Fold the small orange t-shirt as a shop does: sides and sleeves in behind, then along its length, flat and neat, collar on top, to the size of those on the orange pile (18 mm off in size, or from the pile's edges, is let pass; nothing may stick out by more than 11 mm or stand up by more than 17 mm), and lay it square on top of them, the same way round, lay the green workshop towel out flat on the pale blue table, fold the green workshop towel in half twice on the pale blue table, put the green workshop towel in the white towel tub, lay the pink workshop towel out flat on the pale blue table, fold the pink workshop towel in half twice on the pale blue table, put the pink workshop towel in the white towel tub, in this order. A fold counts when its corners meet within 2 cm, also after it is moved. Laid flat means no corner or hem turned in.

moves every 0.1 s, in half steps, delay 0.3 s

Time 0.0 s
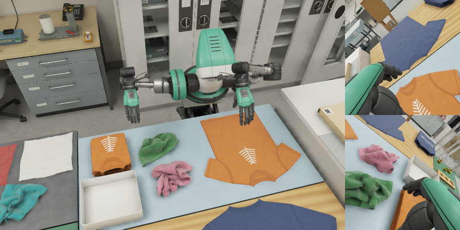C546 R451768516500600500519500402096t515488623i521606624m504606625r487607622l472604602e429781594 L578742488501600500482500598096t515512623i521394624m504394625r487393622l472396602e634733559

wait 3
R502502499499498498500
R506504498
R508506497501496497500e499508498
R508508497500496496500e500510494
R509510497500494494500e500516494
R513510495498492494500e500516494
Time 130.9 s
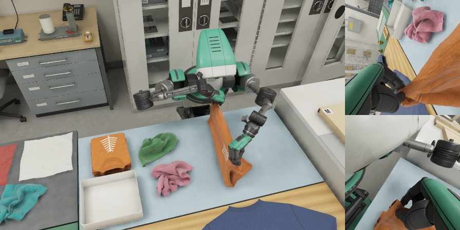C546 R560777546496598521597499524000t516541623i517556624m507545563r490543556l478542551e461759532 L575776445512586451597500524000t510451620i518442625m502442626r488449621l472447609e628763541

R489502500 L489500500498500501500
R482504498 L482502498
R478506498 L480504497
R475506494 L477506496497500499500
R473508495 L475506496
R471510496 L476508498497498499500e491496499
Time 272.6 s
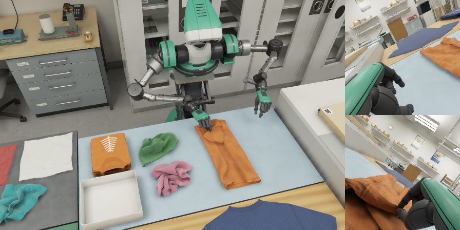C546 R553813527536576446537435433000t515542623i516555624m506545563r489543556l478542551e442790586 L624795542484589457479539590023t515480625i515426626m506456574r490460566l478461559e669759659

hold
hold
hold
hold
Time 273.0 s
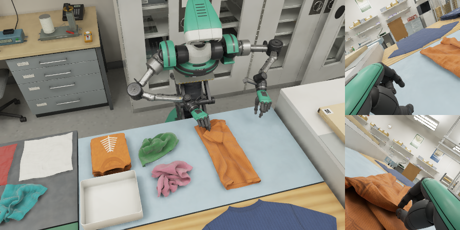C546 R552813528535576446536436433000t515542623i516555624m506545563r489543556l478542551e441791587 L624795542484589457479539590023t515480625i515426626m506456574r490460566l478461559e669759659

R500498500t504529484i506471484m500500501r500500501
R500494500t502515493i503484493m500500502r500498504l501498503
Rt500497500i500501500m500500506r500498507l501498506
R500494500t500492502i499506502m500499506r500498508l501498507
R498494501t500485502i498513502m500499505
Rm500500502
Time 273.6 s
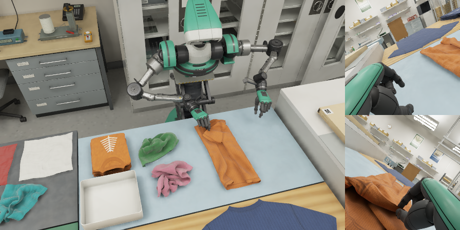C546 R552813528535576446536436433000t515540623i517555624m507545565r490541560l478540554e441790587 L624795542485589457479539590023t515480625i515426626m506456574r490460566l478461559e669759659

R500496500t500493500i499506500m500500502r500500502l500500501
Rt500499500m500500502
Rm500500502
Rm500500502
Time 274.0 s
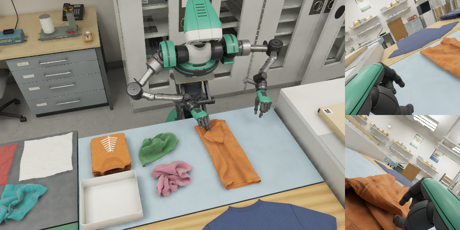C546 R552812528535576446536435433014t515526624i515567626m507544571r490540565l479539559e441790587 L624795542485589457479539590023t515480625i515426626m506456574r490460566l478461559e669759659

hold
R496498508503500501500m499500502 L500498500
R492496520506500500500 L497496497503500501500
R487490528511500500500t500498500i500501500m500500501 L493494494
R485484533517500500500 L488492490503500501500
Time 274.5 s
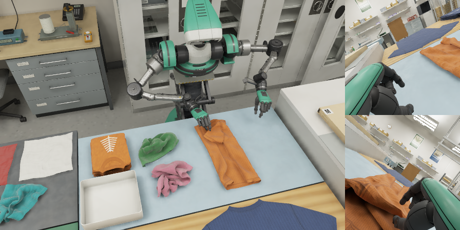C546 R552812529535577446536436432014t515527625i515567626m506544573r490540566l478539559e441790587 L624795542484589457479539590023t515480625i515426626m506456574r490460566l478461559e669759659

R479472523522500502500t500498500i500502500 L486492486504498500500t500499500i500501500
R476460505527502503500 L486490480507498502500
R474448488529502504500t500498500i500502500e486446486 L486490473509500501500
R475438479529502502500t500499500e490444484 L488488466509500501500
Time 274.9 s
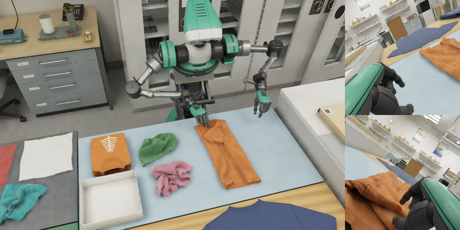C546 R549809534535582455536444426016t515525625i515568626m506544574r490540566l478539559e438786588 L622794540484590459479537590023t515480625i515427626m506456574r490460566l478461559e669760656

R473440474529504502500t500499500 L486488462509500501500e497496452
R476452475526504501500 L486490462508500504500
R481464471522504502500 L487490460507500502500
R483472466515504501500 L487490458507500502500
